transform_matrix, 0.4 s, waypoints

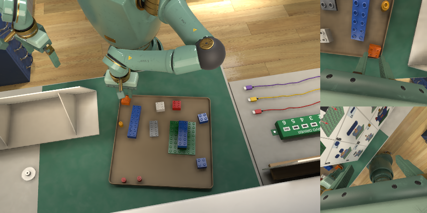R 475 -5 218, 0 0 -100, 0 -100 0, 110. L 385 244 49, 0 -1 -100, 39 -92 1, 29. Base. Camera 790 671 978, -40 -27 -88, -52 86 -2
right matrix: 1.000 0.000 -0.002 0.475 0.000 -1.000 0.001 -0.005 -0.002 -0.001 -1.000 0.218; gripper: 0.110
left matrix: 0.920 0.392 0.001 0.385 0.392 -0.920 -0.011 0.244 -0.003 0.010 -1.000 0.049; gripper: 0.029
base: 0.000 0.000 0.000

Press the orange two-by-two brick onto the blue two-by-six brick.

right matrix: 1.000 0.000 0.000 0.475 0.000 -1.000 0.000 -0.005 0.000 0.000 -1.000 0.217
left matrix: 0.920 0.391 0.002 0.390 0.391 -0.920 -0.013 0.246 -0.003 0.012 -1.000 0.042
base: 0.000 0.000 -0.001
